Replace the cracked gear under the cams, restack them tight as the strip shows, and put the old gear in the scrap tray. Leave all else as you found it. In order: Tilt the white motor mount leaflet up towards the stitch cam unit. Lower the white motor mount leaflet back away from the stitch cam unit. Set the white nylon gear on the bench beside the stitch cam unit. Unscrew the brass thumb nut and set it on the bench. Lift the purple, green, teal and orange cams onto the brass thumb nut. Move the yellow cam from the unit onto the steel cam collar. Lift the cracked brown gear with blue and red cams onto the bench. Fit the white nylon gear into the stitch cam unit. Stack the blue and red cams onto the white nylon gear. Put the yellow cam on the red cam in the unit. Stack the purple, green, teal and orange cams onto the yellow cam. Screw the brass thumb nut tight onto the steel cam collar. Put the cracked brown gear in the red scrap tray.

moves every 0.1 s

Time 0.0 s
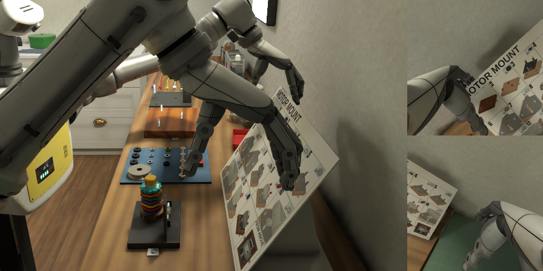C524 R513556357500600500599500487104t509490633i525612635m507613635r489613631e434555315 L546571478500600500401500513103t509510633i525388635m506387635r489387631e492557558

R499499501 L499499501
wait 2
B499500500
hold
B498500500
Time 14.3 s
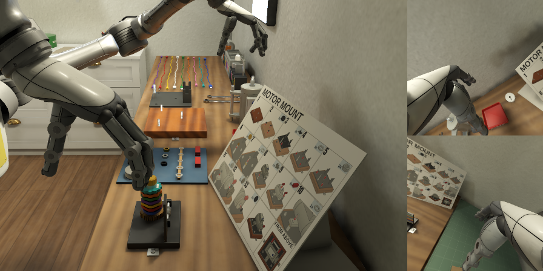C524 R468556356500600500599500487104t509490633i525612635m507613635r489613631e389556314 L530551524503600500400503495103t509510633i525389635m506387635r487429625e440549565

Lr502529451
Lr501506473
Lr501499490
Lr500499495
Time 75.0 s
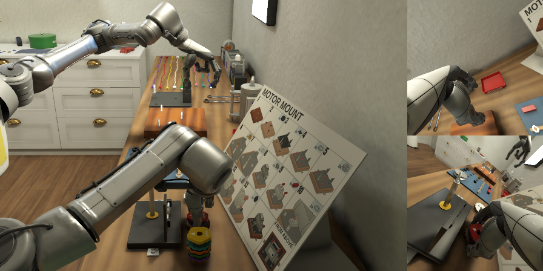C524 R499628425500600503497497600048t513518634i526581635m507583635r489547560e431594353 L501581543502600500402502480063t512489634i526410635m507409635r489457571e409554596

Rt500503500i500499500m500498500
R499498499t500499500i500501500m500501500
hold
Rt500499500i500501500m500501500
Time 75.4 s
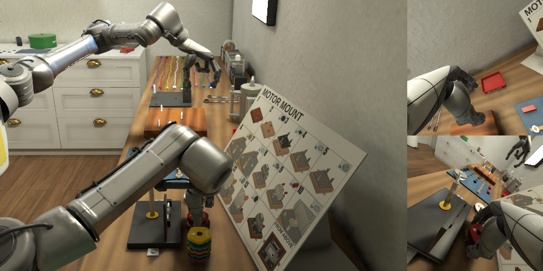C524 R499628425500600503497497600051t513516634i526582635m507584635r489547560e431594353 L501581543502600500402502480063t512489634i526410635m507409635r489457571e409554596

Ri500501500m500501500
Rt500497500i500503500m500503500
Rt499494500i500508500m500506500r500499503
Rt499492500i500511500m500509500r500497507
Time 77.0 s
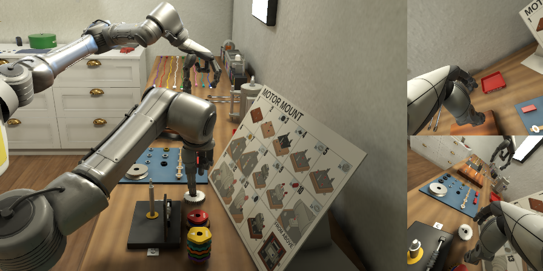C524 R497613447500600502517498598077t511504634i525598636m507597636r489544571e436586361 L501581543502600500402502480063t512489634i526410635m507409635r489457571e409554596

R496515520501506499500
R498517508
R498511502
R499503500
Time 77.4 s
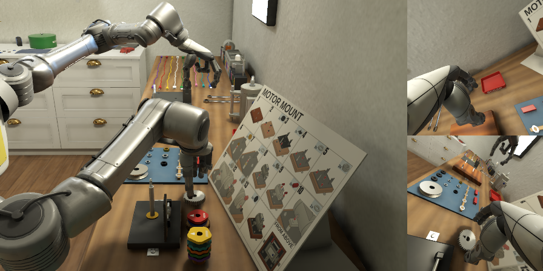C524 R497619453500600503522497597077t511504634i525598636m507597636r489544571e437590363 L501581543502600500402502480063t512489634i526410635m507409635r489457571e409554596

R499499499
hold
R499500499i500499500m500498500
R499506499t501503500i500496500m500495500
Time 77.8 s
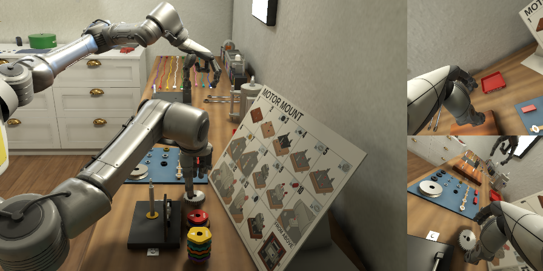C524 R497619453501600503522497597076t511504634i525597636m507597636r489544571e436590363 L501581543502600500402502480063t512489634i526410635m507409635r489457571e409554596

R499513499500501500500
R499516499t501504500i500496500m500495500
R499516499t501504500i500496500m500496500
R499512500i500496500
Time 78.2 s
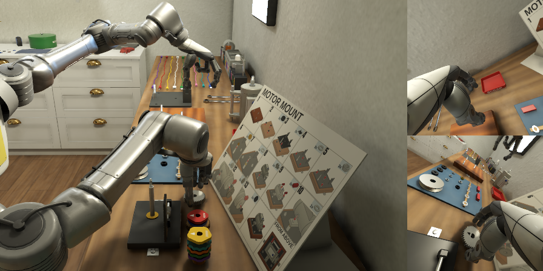C524 R497626453500600503523497597066t512509634i525592636m507590636r489544571e436594363 L501581543502600500402502480063t512489634i526410635m507409635r489457571e409554596

R499507500t501504500i500496500
Rt500502500i500499500m500498500
R498500499t500507500i500497500m500496499r500500498
Rt500501500i500499500m500500499r500500501
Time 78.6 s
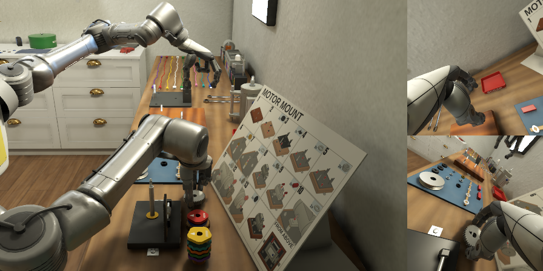C524 R497628453501600503523497597060t512512634i525589636m507588635r489544571e435595363 L501581543502600500402502480063t512489634i526410635m507409635r489457571e409554596

R499499499m500501500r500500501
Rt500501500i500499500m500499501
R499499499t501504500i500495500m500495501
R499500499m500495500
Rt501504500i500495500m500494500
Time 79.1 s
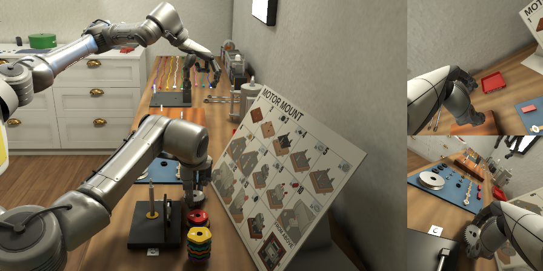C524 R497628453501600503523497597052t513516634i525585636m507585636r489544572e435595363 L501581543502600500402502480063t512489634i526410635m507409635r489457571e409554596

Rt500499500i500496500m500499500
Rt500504499i500499499m500498499r500500499
R499498499t500509499i500498500m500496499r500500497
R499491499t501513498i500497499m500495498
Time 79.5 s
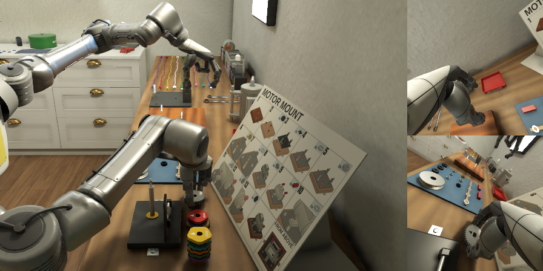C524 R497628453501600503523497597050t513517634i525583635m507584635r489544570e435595363 L501581543502600500402502480063t512489634i526410635m507409635r489457571e409554596

R499482499t500511499i500496500r500500497
R498473500t500511499i500494500m500493499r500500497
R498466499t500511499r500500497
R499463499t500511499i499494499r500500497
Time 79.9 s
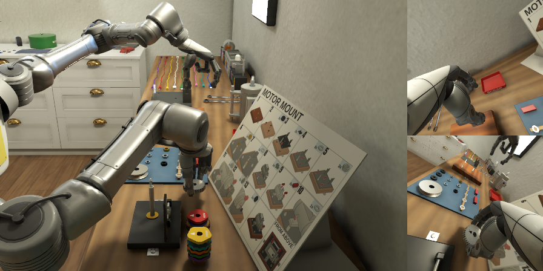C524 R497620453501600503523497597048t513518634i526582636m507584635r489544567e437590363 L501581543502600500402502480063t512489634i526410635m507409635r489457571e409554596

R498463498t500512499r500501497
R495461495500498500500t501512498r500501497
R490461491500497500500t501512498i500496499r500501497
R481466482500494500500t501512498r500501497e496481487
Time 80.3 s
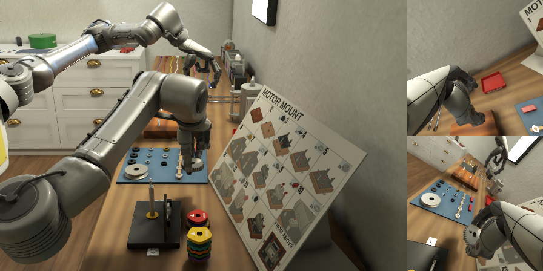C524 R495602451501600503521497598048t513518634i525582635m507583636r489545563e437581363 L501581543502600500402502480063t512489634i526410635m507409635r489457571e409554596

R472473472500491500500t501512498
R464483464500489501500t500512498r500501498
R461493461500488501500t500512498r500501499
R465499466500489501500t500511498
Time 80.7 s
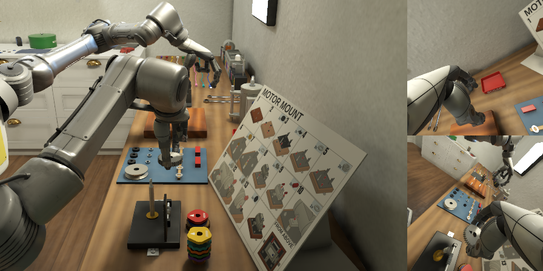C524 R483594440501600503509497600048t513518634i526582635m507583636r489546560e431579349 L501581543502600500402502480063t512489634i526410635m507409635r489457571e409554596

R473502473500491501500t500511498
R483506483499494501500t501512499i499495500
R490510491499497501500t501512499
R495508496t501512499
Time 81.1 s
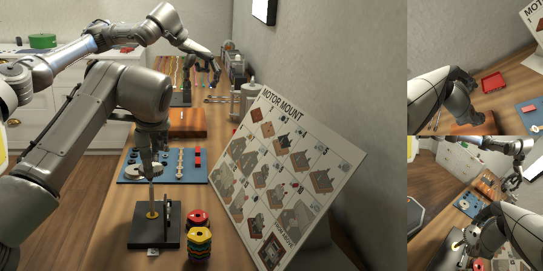C524 R474596430501600502497498600048t513518634i526582635m507583636r489546560e426581342 L501581543502600500402502480063t512489634i526410635m507409635r489457571e409554596

Rt501512498
Rt501512498
Rt501512498
Rt501511499
R499500500t501511499
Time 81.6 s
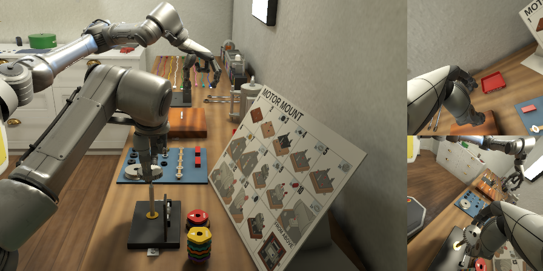C524 R473597429500600502497498600048t513518634i526582636m507583636r489546560e426582342 L501581543502600500402502480063t512489634i526410635m507409635r489457571e409554596

R500503500t501511499
R500508499t501512498
R499513499t501512498
R499515499t501512498
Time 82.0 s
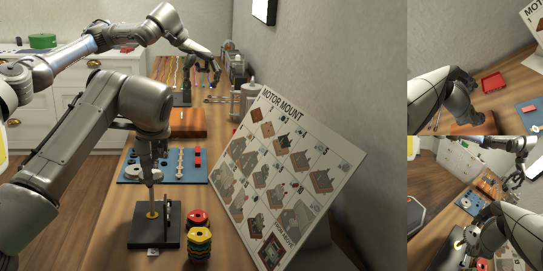C524 R473601430500600502497498600048t513518634i525582636m507583636r489546560e426584342 L501581543502600500402502480063t512489634i526410635m507409635r489457571e409554596

R499515499t501511499
R498517499t501511499
R498520499t501512499
R499525499t501512498
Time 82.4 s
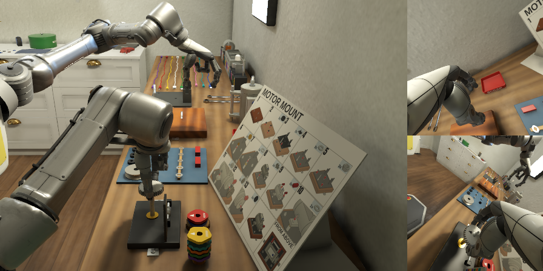C524 R473609430500600502497498600048t513518634i525582636m507583636r489546560e424589341 L501581543502600500402502480063t512489634i526410635m507409635r489457571e409554596

R499527500t501512498
R499527500t501512498e496514498
R499524499t501512499
R499517499t501512499
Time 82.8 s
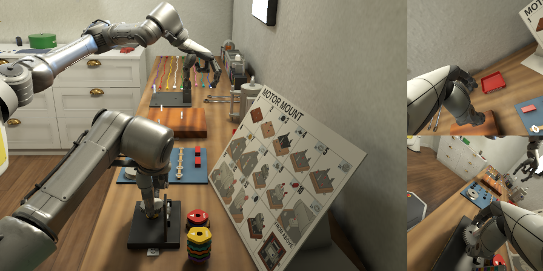C524 R473620430500600502497498600048t513518634i525582636m507583636r489546560e423595340 L501581543502600500402502480063t512489634i526410635m507409635r489457571e409554596

R499510500t501512499
R499505500t501512498
Rt501512498
R499500499t501512498
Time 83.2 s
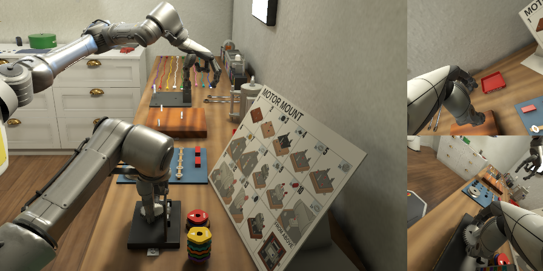C524 R473623430500600502497498600048t513518634i525581636m507583636r489546560e422596340 L501581543503600500402502480063t512489634i526410635m507409635r489457571e409554596

Rt501512498
Rt500509499i500496499m500495499
Rt500503500i500499500m500498500
R499499499t500499500i500501500m500501500
hold
Rt500499500i500501500m500501500
Ri500501500m500501500
Rt500497500i500503500m500503500
Rt499494500i500508500m500506500r500499503
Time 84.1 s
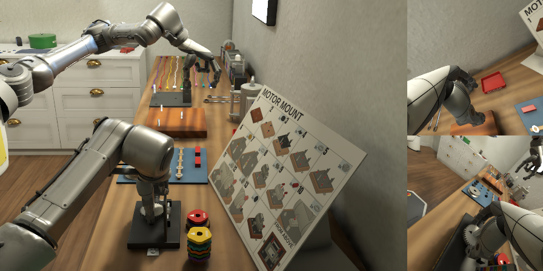C524 R473623430500600502497498600055t513514634i526585636m507586636r489546560e422596340 L501581543502600500402502480063t512489634i526410635m507409635r489457571e409554596

Rt499492500i500510500m500509500r500499506
Rt498490500i500511500m500510500r500499506
R499497500t499494500i500508500r500499506
R499489500r500499505
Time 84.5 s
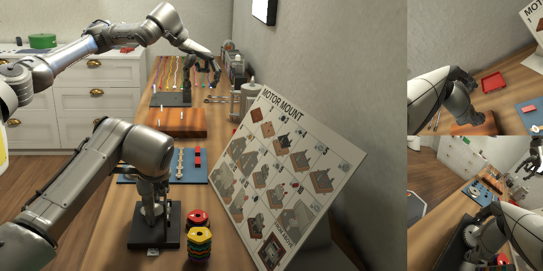C524 R473622430500600502497498600076t511505634i526597636m507597636r489545568e422596340 L501581543502600500402502480063t512489634i526410635m507409635r489457571e409554596

R499480499t500499500r500499504
R499468499r500499503
R499459499
R499455499
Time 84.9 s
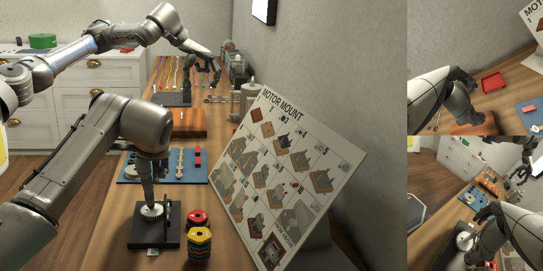C524 R473608430500600502497498600077t511504634i526598636m507597636r489543571e424589341 L501581543502600500402502480063t512489634i526410635m507409635r489457571e409554596

R501457499
R510465497
R521476496500501500500
R537489493
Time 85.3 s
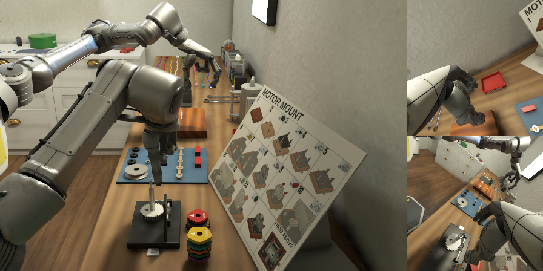C524 R480595428500600502498498600077t511504634i526598636m507597636r489543571e428580344 L501581543503600500402503480063t512489634i526410635m507409635r489457571e409554596

R547500491500502500500
R545513492
R536525493500502499500
R521537495e503516508
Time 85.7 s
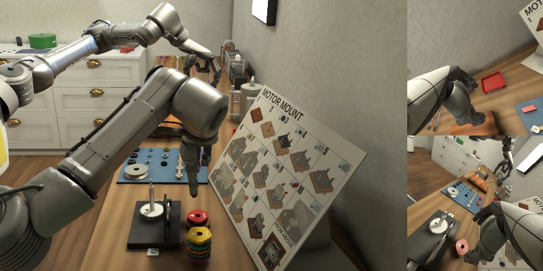C524 R498602426499600503500497600077t511504634i526598636m507597636r489543571e433581353 L501581543502600500402502480063t512489634i526410635m507409635r489457571e409554596

R509542497e499519501
R502536498e498520500
R499525499e498516500
R498512500
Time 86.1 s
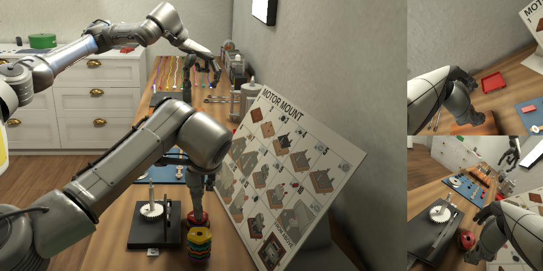C524 R499616425500600502500498600077t511504634i526598636m507597636r489543571e432588353 L501581543502600500402502480063t512489634i526410635m507409635r489457571e409554596

hold
hold
hold
R499506499500501500500t501503500i500498500m500497500
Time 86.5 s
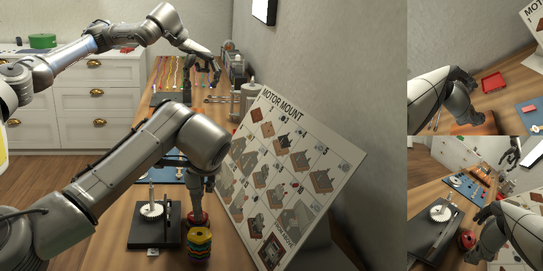C524 R499616425500600502500498600077t511504634i526598636m507597636r489543571e432589353 L501581543502600500402502480063t512489634i526410635m507409635r489457571e409554596

R499513499t501506500i500494500m500493500
R499517499t502509500i500491500m500490500
R500516499t502509500i500490500m500495500
R499512499t501504500i500496500m500495500
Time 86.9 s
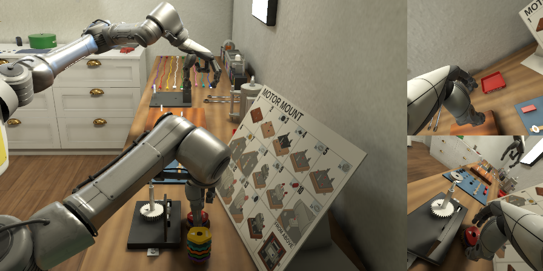C524 R500623425500600502501498600060t512512634i526589636m507588636r489543571e431592353 L501581543502600500402502480063t512489634i526410635m507409635r489457571e409554596

R498507500t501504500i500496500
R498503499t500503500i500499500m500496499r500500499
R499500499t500499500m500499500r499500500
Rt500501500i500499500r500500501
Rr500500501
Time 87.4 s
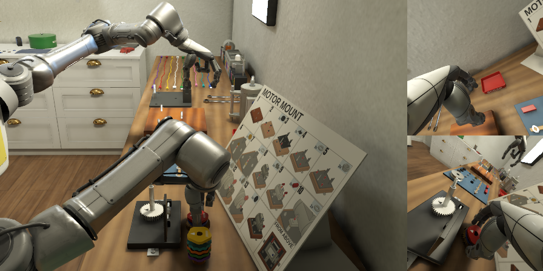C524 R499625425500600502501498600054t513516634i526586636m507586636r489543572e431594353 L501581543502600500402502480063t512489634i526410635m507409635r489457571e409554596

Ri500498500m500498500
Rt501504500i500495499m500494499
R499500500t501507500i500495499
Rt501504500i500495500m500495500
Rt501504500i500496500m500495500
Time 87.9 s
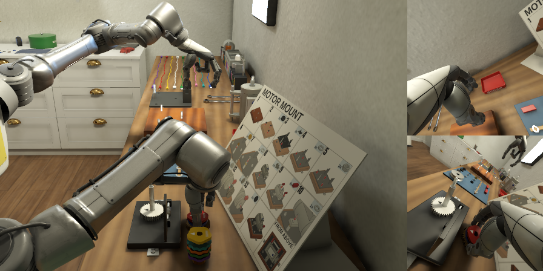C524 R499625425500600502501498600045t514520634i526581635m507581635r489543572e431594353 L501581543502600500402502480063t512489634i526410635m507409635r489457571e409554596

Rt500498500i500496500m499500500
R499498499t500502500i499500500m500499500r500500499
R499491499t500507499i500499500m500498499r500500498
R498482499t501512498i500497499m500495498r500500497
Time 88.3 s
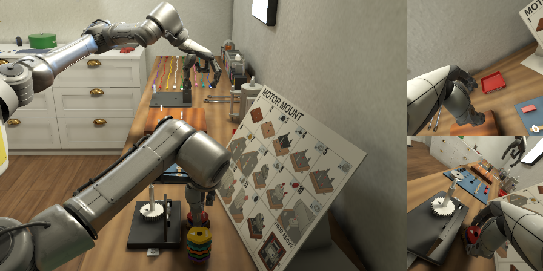C524 R500625425500600502501498600044t513519634i525578635m507580635r489543571e431593353 L501581543502600500402502480063t512489634i526410635m507409635r489457571e409554596

R498472499t501511498i500496499m500494498r500500497
R499464499t501511498i499494499m500493498r500500497
R499461499t500511499r500500497
R496461500t500510499r500500497
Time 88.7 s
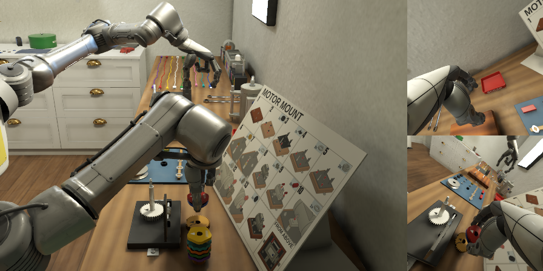C524 R499610425500600502501498600041t514522634i525578635m507580635r489543567e433586353 L501581543502600500402502480063t512489634i526410635m507409635r489457571e409554596

R489462501t500511499r500500497e500480498
R479464502500501500500t501511498i500496500r500501497e497481492
R464474504t501512498m499494499r500501497e490491482
R453485506t501511498r500501497
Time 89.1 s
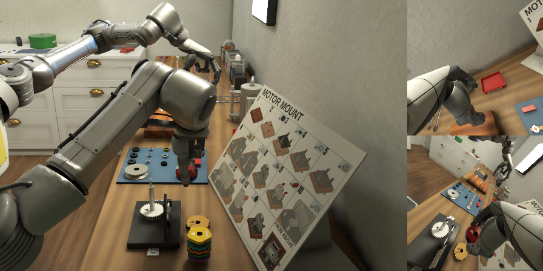C524 R493597426501600502502498600041t514521634i526577635m507579635r489544564e431579349 L501581543502600500402502480063t512489634i526410635m507409635r489457571e409554596

R453495506t500511498
R460500505t500511498i499495499r500501498
R473506504501500501500t500511498
R486510502t500511498r500502499
